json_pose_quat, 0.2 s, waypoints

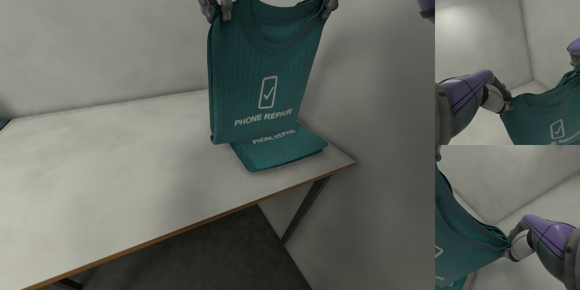R 653 -217 369, 37 -24 -90, 91 30 29, 2, tips 16 37 125, 20 56 127, 3 54 127, -13 47 122. L 587 -14 369, 37 -24 -90, -91 -30 -29, 1, tips 15 -41 125, 22 -55 127, 4 -58 126, -12 -51 120. Base. Head 0 40. Camera 206 0 382, 77 0 -64, 0 -100 0
{"right": {"position": [0.653, -0.217, 0.369], "rotation": [0.225, 0.590, 0.775, 0.018], "gripper": 0.002, "thumb": [0.016, 0.037, 0.125], "index": [0.020, 0.056, 0.127], "middle": [0.003, 0.054, 0.127], "ring": [-0.013, 0.047, 0.122]}, "left": {"position": [0.587, -0.014, 0.369], "rotation": [0.017, -0.776, 0.590, -0.223], "gripper": 0.001, "thumb": [0.015, -0.041, 0.125], "index": [0.022, -0.055, 0.127], "middle": [0.004, -0.058, 0.126], "ring": [-0.012, -0.051, 0.120]}, "base": [0.000, 0.000, 0.000], "head": [-0.001, 0.698]}

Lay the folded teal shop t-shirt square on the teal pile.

{"right": {"position": [0.646, -0.246, 0.370], "rotation": [0.222, 0.583, 0.781, 0.018], "gripper": 0.000, "thumb": [0.019, 0.070, 0.109], "index": [0.019, 0.033, 0.117], "middle": [0.005, 0.041, 0.120]}, "left": {"position": [0.576, -0.045, 0.370], "rotation": [0.017, -0.782, 0.582, -0.222], "gripper": 0.000, "thumb": [0.019, -0.074, 0.108], "index": [0.019, -0.033, 0.117], "middle": [0.005, -0.047, 0.121], "ring": [-0.012, -0.050, 0.120]}}
